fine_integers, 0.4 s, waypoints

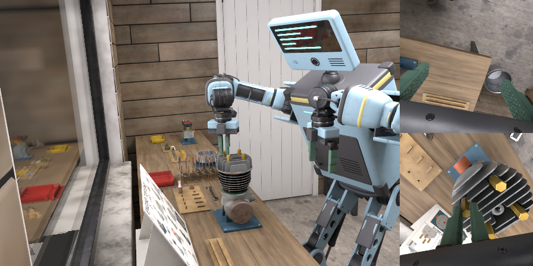R 497 -175 279, 1 0 -100, -67 75 0, 12. L 390 205 302, 0 -1 -100, 34 94 -1, 110. Base. Camera 1253 959 672, -49 -84 -23, -86 51 -6
49742,-17504,27876,-11168,29307,-4,1223,38972,20476,30210,-5373,-30940,201,11000,0,0,0

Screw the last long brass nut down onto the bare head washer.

49674,-17558,27868,1373,31367,-14,22,38939,20470,30167,-5372,-30937,199,11000,0,-11,-1
